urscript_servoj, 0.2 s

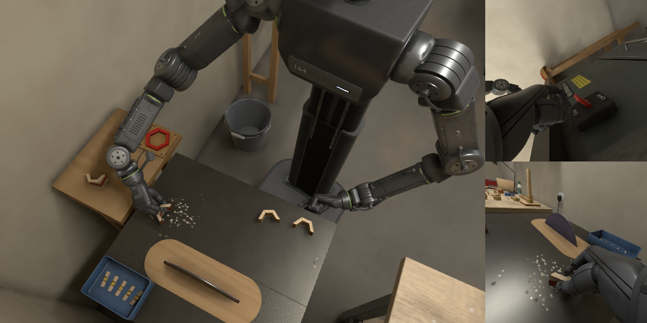R joints 41 37 -50 47 112 -61 -52, 536 -251 929, -29 41 -87, 76 64 5, 0, tips 13 31 105, 14 49 106, 5 36 62, -9 34 56, -18 33 50. L joints -17 35 -51 79 19 37 -87, 272 121 820, 96 -14 -26, 14 99 0, 0, tips 28 -65 79, 24 -92 102, 4 -33 53, -8 -31 49, -19 -31 46. Torso joints 915. Base. Camera 691 181 1878, -39 -30 -87, -58 81 -2
servoj([0.7074, 0.6524, -0.8706, 0.8272, 1.9488, -1.0717, -0.9113]) # right
rq_move(255) # right
set_thumb([0.013, 0.031, 0.105]) # right
set_index([0.014, 0.049, 0.106]) # right
set_middle([0.005, 0.036, 0.062]) # right
set_ring([-0.009, 0.034, 0.056]) # right
set_little([-0.018, 0.033, 0.050]) # right
servoj([-0.2988, 0.6193, -0.8971, 1.3784, 0.3327, 0.6485, -1.5135]) # left
rq_move(255) # left
set_thumb([0.028, -0.065, 0.079]) # left
set_index([0.024, -0.092, 0.102]) # left
set_middle([0.004, -0.033, 0.053]) # left
set_ring([-0.008, -0.031, 0.049]) # left
set_little([-0.019, -0.031, 0.046]) # left
set_torso([0.915])
set_base([0.000, 0.000, 0.0000])

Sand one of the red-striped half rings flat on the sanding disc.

rq_move(254) # right
set_thumb([0.014, 0.044, 0.099]) # right
set_index([0.016, 0.037, 0.100]) # right
set_middle([0.005, 0.036, 0.059]) # right
set_ring([-0.009, 0.034, 0.054]) # right
set_little([-0.017, 0.033, 0.048]) # right
set_thumb([0.028, -0.066, 0.079]) # left
set_ring([-0.008, -0.032, 0.049]) # left
set_little([-0.018, -0.031, 0.046]) # left
